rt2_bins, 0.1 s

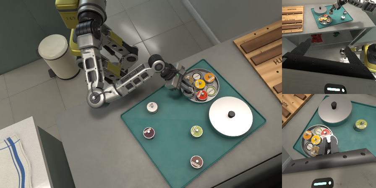R 491 -424 131, 68 -19 -71, -27 -96 0, 11. L 377 163 347, 18 -79 -58, -98 -12 -13, 110. Camera 374 -933 1142, -9 43 -90, 100 2 -9

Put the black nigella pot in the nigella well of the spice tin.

0 136 146 128 129 128 137 254 128 128 128 128 128 128 0
